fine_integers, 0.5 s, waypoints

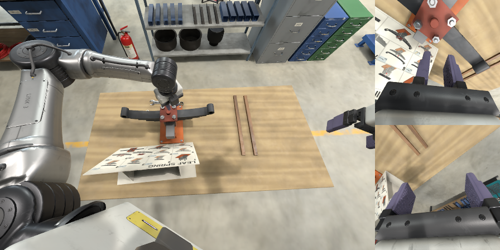R 530 -331 1237, 0 0 -100, 0 -100 0, 94. L 446 226 1096, 0 0 -100, 87 -50 0, 27. Base. Camera 211 26 1595, 33 17 -93, 46 -89 0
53031,-33081,123733,31410,-5,5,9400,44640,22592,109639,-27200,-15717,-17,2711,0,0,0

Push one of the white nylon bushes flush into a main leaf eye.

52991,-33032,123693,31416,-4,0,9400,44041,22029,100378,-22244,-22154,-24,2711,3,-6,2
